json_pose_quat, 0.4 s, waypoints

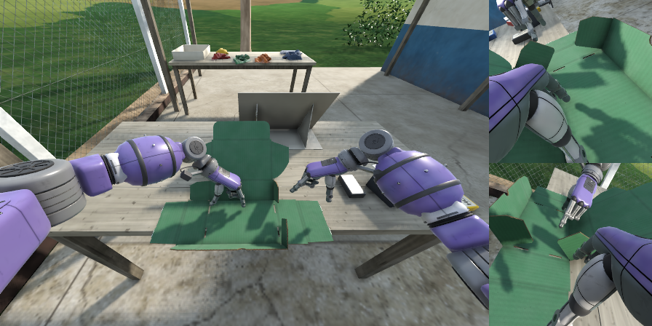R 496 -213 855, -18 13 -97, 27 96 8, 71, tips 15 -12 123, 16 104 124, 6 44 74, -10 40 66. L 491 49 807, -25 -1 -97, -1 100 0, 68, tips 11 15 120, 15 -92 127, 6 -44 75, -10 -41 66. Base. Head 0 43. Camera 179 0 1290, 73 0 -68, 0 -100 0
{"right": {"position": [0.496, -0.213, 0.855], "rotation": [0.101, -0.132, -0.985, -0.054], "gripper": 0.071, "thumb": [0.015, -0.012, 0.123], "index": [0.016, 0.104, 0.124], "middle": [0.006, 0.044, 0.074], "ring": [-0.010, 0.040, 0.066]}, "left": {"position": [0.491, 0.049, 0.807], "rotation": [0.128, 0.006, -0.992, 0.003], "gripper": 0.068, "thumb": [0.011, 0.015, 0.120], "index": [0.015, -0.092, 0.127], "middle": [0.006, -0.044, 0.075], "ring": [-0.010, -0.041, 0.066]}, "base": [0.000, 0.000, 0.000], "head": [-0.001, 0.751]}

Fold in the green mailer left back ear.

{"right": {"position": [0.476, -0.183, 0.905], "rotation": [0.031, -0.024, -0.999, -0.005], "index": [0.016, 0.105, 0.124], "middle": [0.006, 0.044, 0.075]}, "left": {"position": [0.471, 0.119, 0.857], "rotation": [0.066, 0.035, -0.997, -0.009], "gripper": 0.071, "thumb": [0.015, 0.012, 0.123], "index": [0.015, -0.105, 0.124]}, "base": [-0.001, 0.000, 0.000], "head": [-0.014, 0.747]}
